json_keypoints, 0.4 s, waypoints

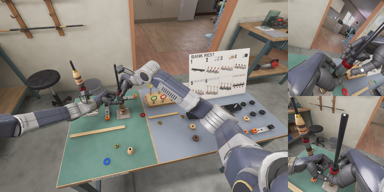R 616 2 184, -5 49 -87, 99 10 0, 20, tips 15 22 125, 16 72 126, 6 43 74, -10 40 66, -22 39 59. L 618 10 127, -9 -92 -38, -100 9 0, 12, tips 16 -28 124, 15 -65 126, 6 -45 62, -10 -43 56, -22 -42 51. Base. Head -12 45. Camera 114 -17 646, 69 -15 -71, -21 -98 0
{"right": {"points": [622.7, -56.7, 288.2, 596.4, -0.4, 183.6, 636.5, 3.6, 183.5], "thumb": [14.6, 22.2, 124.6], "index": [15.6, 71.7, 125.7], "middle": [6.2, 43.4, 74.0], "ring": [-10.0, 40.3, 65.6], "little": [-21.6, 38.8, 59.2]}, "left": {"points": [628.0, 120.7, 172.4, 601.6, 11.5, 127.2, 633.8, 8.5, 127.2], "thumb": [15.6, -27.8, 123.9], "index": [15.0, -65.5, 125.5], "middle": [6.5, -44.8, 62.3], "ring": [-10.1, -42.5, 56.2], "little": [-21.5, -41.7, 51.3]}, "base": [0.0, 0.0, 0.000], "head": [-0.208, 0.787]}

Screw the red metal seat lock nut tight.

{"right": {"points": [643.8, -52.2, 289.2, 600.7, -6.6, 184.9, 637.3, 10.3, 185.0], "thumb": [14.8, 22.2, 124.6], "index": [15.9, 72.2, 125.8], "middle": [6.1, 43.8, 74.1], "ring": [-10.0, 40.4, 64.9], "little": [-21.0, 39.1, 59.2]}, "left": {"points": [629.4, 120.6, 172.6, 608.1, 11.0, 127.5, 628.2, 9.0, 127.4], "thumb": [22.9, -64.6, 107.6], "index": [23.9, -23.8, 103.2], "middle": [6.4, -45.0, 62.6], "ring": [-10.7, -42.2, 56.1], "little": [-21.6, -41.7, 50.5]}, "base": [0.1, -0.3, 0.000]}
